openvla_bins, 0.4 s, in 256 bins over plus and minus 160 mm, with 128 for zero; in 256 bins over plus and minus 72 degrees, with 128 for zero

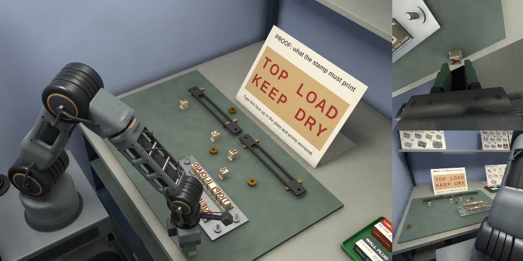R -23 286 1159, 1 72 69, 21 67 -71, 30. Base. Camera 1070, 0 -73 -69

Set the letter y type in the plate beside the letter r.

128 141 140 128 129 128 81 128 128 128
